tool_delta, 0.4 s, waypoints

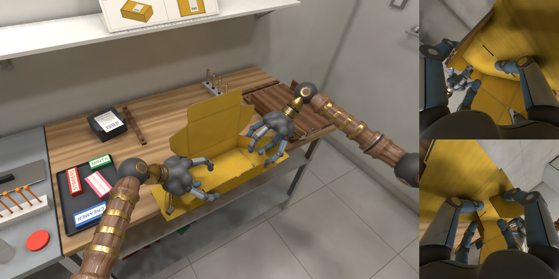R 214 722 646, -54 77 -34, -65 -64 -40, 53, tips 0 -29 177, 57 0 183, 0 43 179, -58 0 183. L -5 717 508, 66 63 40, -54 77 -33, 54, tips 0 31 177, 86 1 179, 0 -42 179, -93 -3 178. Base. Camera 1607, 2 72 70, 100 -3 0

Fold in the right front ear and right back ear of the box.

R500498481499500501499t500499500i501500500m500500500r499499500 L500503502500500499511t500511504i491500501m500500500r507500501 B500500500
